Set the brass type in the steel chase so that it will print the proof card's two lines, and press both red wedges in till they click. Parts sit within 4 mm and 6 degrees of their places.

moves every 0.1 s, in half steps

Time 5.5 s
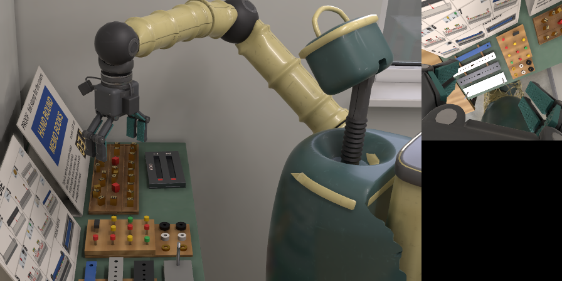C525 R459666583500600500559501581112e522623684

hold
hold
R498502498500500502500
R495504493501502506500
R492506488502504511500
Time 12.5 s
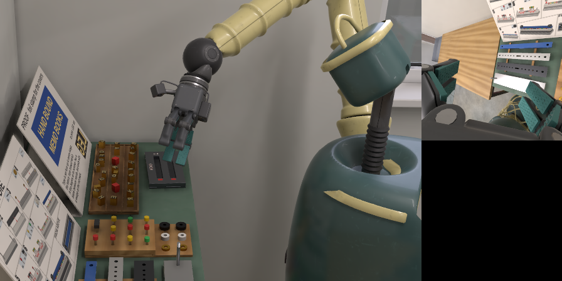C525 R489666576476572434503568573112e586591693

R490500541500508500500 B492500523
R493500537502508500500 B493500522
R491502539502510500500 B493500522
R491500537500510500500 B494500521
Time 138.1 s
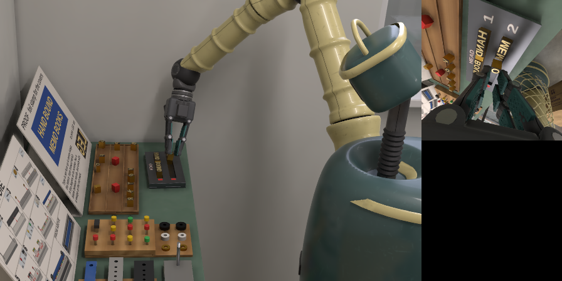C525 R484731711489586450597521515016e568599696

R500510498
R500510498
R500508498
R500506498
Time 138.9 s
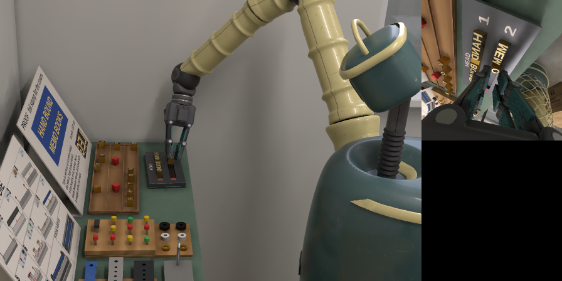C525 R485735711490586451597520515016e566601697

R498504498502500488500
R494504499503500482500
R492506499504500478500
R492506499504500480500
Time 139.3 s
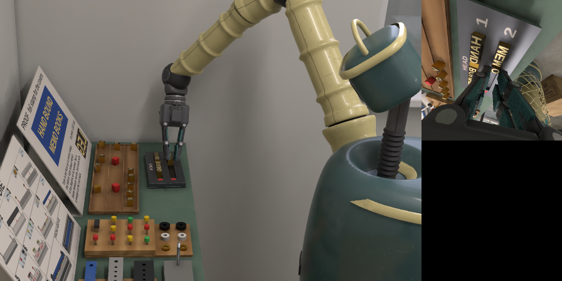C525 R483736711501588453599507516016e557601692

R494506501503500484500
R495504503502500490500
R498502502499500494500
hold
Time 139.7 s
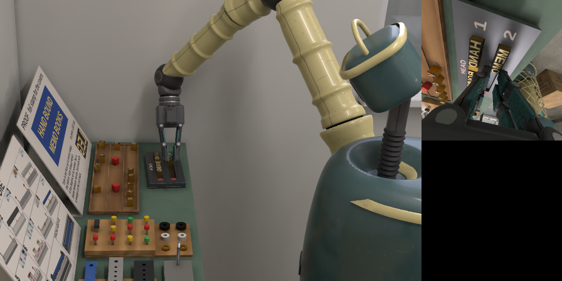C525 R483736712508588453599500516016e550603689

hold
R500500500
R500500500502500502510
R500500500502500500508
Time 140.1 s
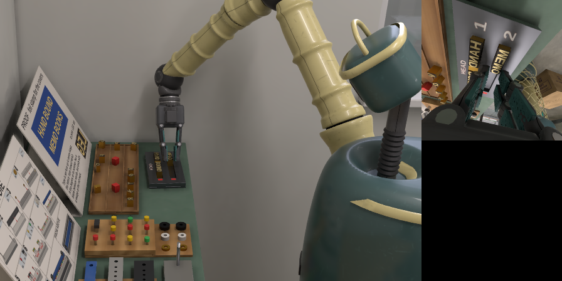C525 R483737712507588453599500516025e550602689

R500498500500500500500
hold
hold
R500494498
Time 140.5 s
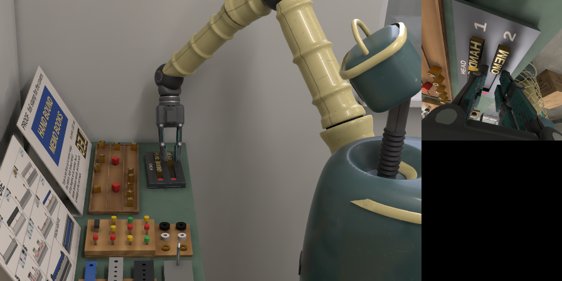C525 R482736712507588453599500516024e550602689

R500488498
R500480498
R498476498
R490476490500498500500
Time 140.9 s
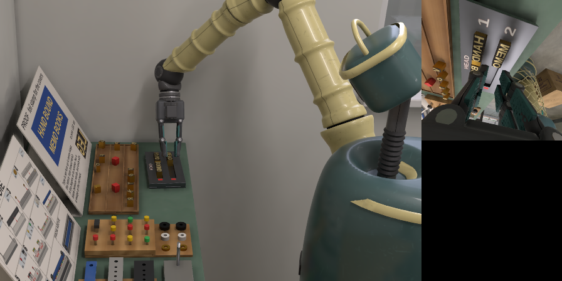C525 R482732711507588453599500516024e552601688

R478478477500496500500
R458484455500492500500
R439488437500488500500
R426492427500486500500
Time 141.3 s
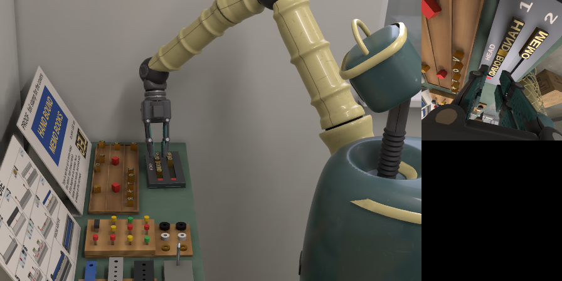C525 R471729701511588454597500523024e547600682

R423496424500484500500
R421498422500484500500
R421500422500486500500
R421502422500486502500
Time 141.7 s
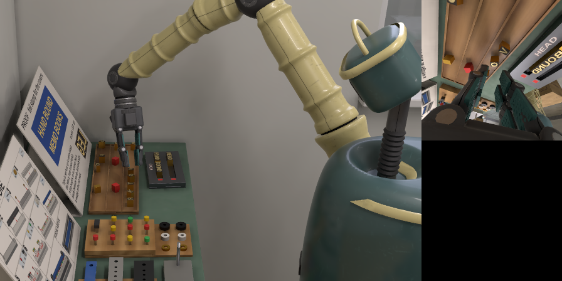C525 R454729684516588456594500534024e534603673

R421504422500484502500
R424506427500486502500
R431508432500488502500
R450508450498490502500
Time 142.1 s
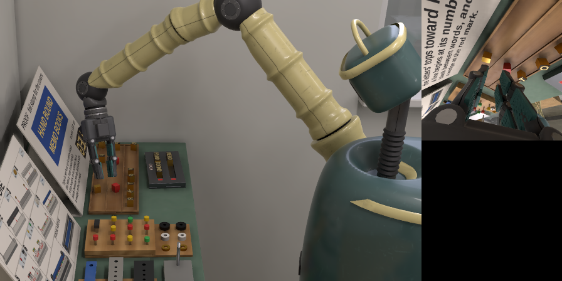C525 R438730668521588458589500545024e520610663

R471510470498494500500
R488508488
R496502497
hold
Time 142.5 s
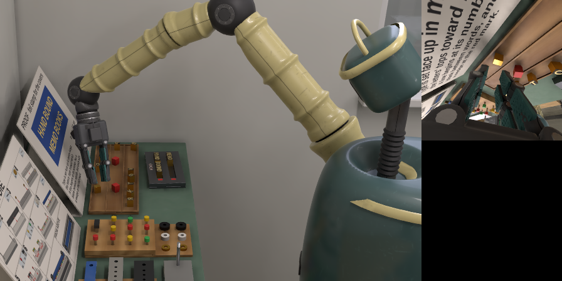C525 R436731666522588458589500546024e518611663

hold
R502510500
R502518502
R502522502
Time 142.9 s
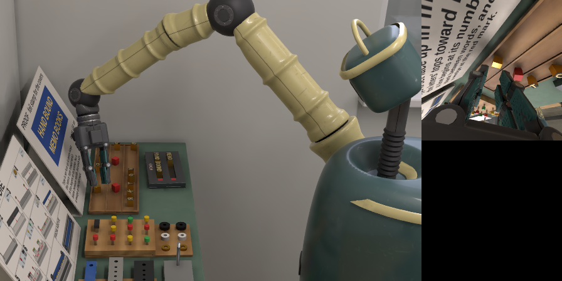C525 R436734667521588457589500546024e518612663

R502518500
R502512498
R500506498
hold
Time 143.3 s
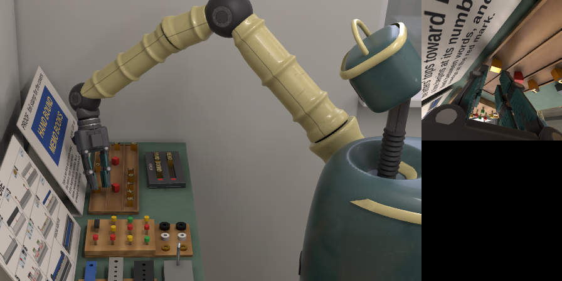C525 R436736666521588457589500546024e517613664

hold
R500500500502500500476
hold
hold
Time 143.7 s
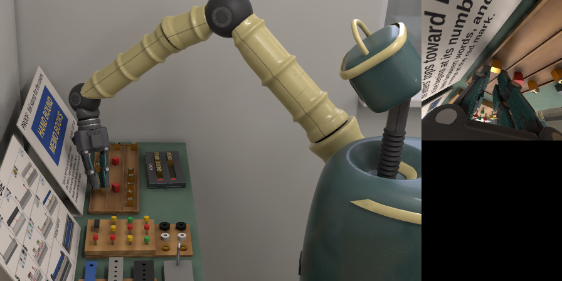C525 R436736667521588458589500546016e517613663

hold
R500498500
R500490500
R500482500
R500470498
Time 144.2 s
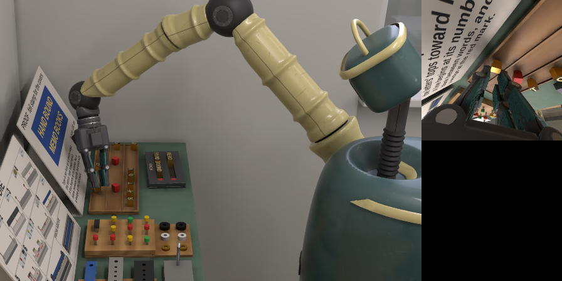C525 R436735667521588458589500545016e517613663

R502464500
R511466508498500502500
R525474519497504504500
R546482539497510506500
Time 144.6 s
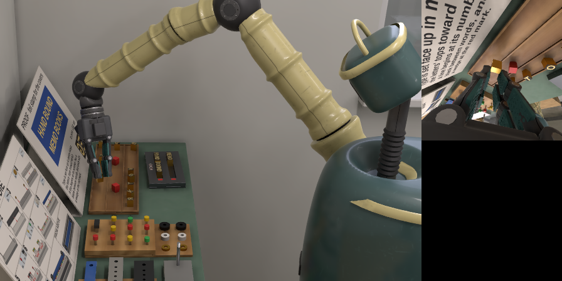C525 R439728669520588457590502544016e522608664

R565486555497512506500
R577492566497514507500
R582496571496516509500
R584498571496516509500
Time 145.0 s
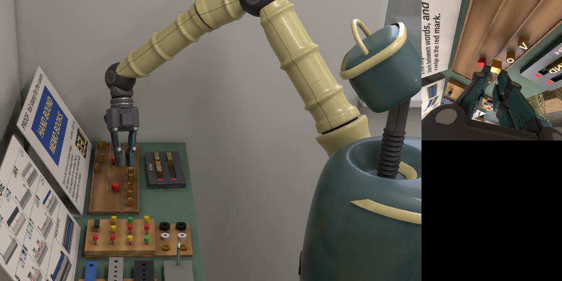C525 R455726682509588453594509534016e538601675

R584500571499514508500
R583502569499514508500
R581504568499516508500
R579506568499514508500
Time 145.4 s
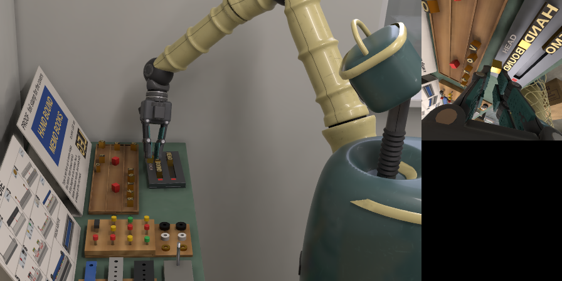C525 R473727698497587451596516522016e557598687

R572508560499512508500
R553512543499510506500
R532512524500506502500
R512508510502502500500
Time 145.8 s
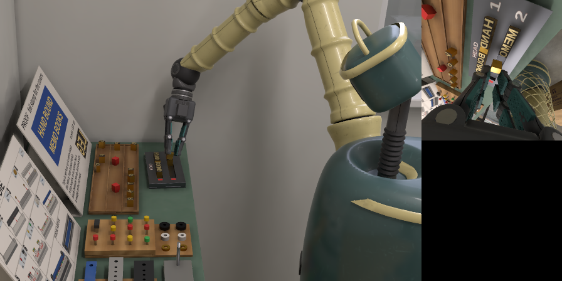C525 R485729708489586450597521515016e569598694

R504502503
hold
hold
R498500498
